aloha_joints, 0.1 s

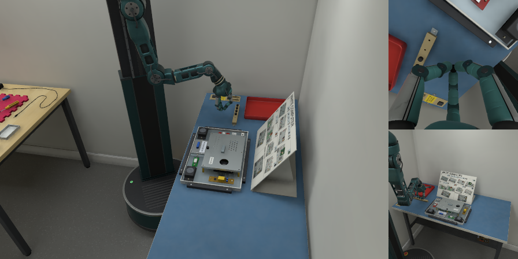R joints -77 4 96 -11 -61 -163, 185 377 101, 0 0 -100, -47 -88 0, 8, tips 0 -12 152, 10 6 152, -12 7 151. Torso joints 825. Base. Camera 1478 -144 1043, -76 21 -62, 30 95 -5
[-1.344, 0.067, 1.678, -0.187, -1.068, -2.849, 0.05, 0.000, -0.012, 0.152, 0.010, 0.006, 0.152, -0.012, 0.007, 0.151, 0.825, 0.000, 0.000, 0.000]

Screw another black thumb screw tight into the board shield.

[-1.343, 0.069, 1.676, -0.185, -1.068, -2.851, 0.00, 0.000, -0.004, 0.149, 0.001, 0.000, 0.146, -0.003, 0.002, 0.147, 0.825, 0.001, 0.000, 0.002]
